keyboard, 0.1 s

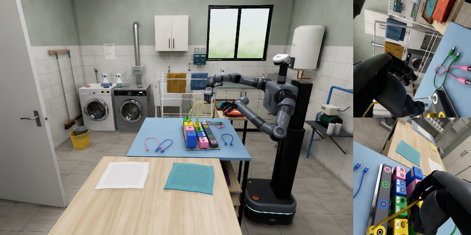R 274 479 1672, -3 100 -2, -39 -3 -92, 0, tips 14 41 106, 24 46 108, 6 45 64, -14 42 56. L 404 552 1669, -62 76 22, -2 26 -97, 45, tips 17 -16 124, 26 -78 125, 6 -78 124, -15 -78 121. Base. Camera 736, 0 34 94, 100 0 0

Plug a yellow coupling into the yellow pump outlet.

R> d2 f8 q3
